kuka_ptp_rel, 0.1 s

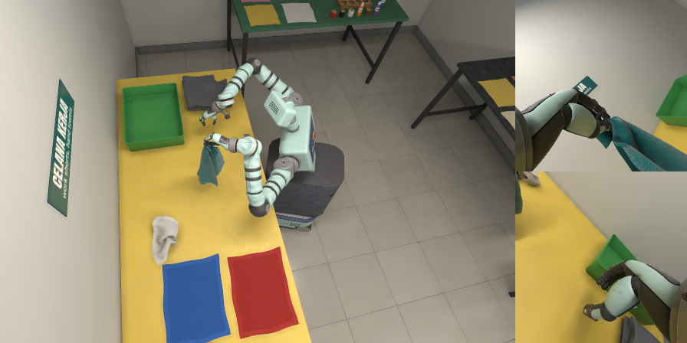R joints 137 50 -90 98 -116 80 -138, 591 3 160, 0 0 -100, 96 30 0, 40, tips 13 13 104, 18 66 106, 3 66 105. L joints 100 96 -11 109 109 -100 67, 511 316 433, 64 -7 -77, -76 9 -64, 0, tips 12 -34 104, 18 -46 105, 3 -44 107. Torso joints 84. Base. Camera 292 1048 1532, -1 -50 -87, -99 -14 9

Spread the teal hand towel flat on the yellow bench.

R: GRIP(40.1)
